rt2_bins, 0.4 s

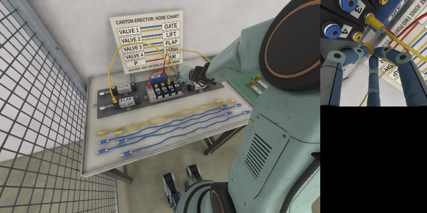R 558 -73 117, 81 15 -57, 55 15 82, 8, tips 0 -18 147, 9 4 146, -7 4 144. Base. Head -17 53. Camera 52 188 553, 58 -18 -80, -29 -96 0

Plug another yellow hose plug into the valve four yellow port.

0 127 129 128 146 108 119 255 128 128 128 128 128 128 128 128 128 128 128 128 128 128
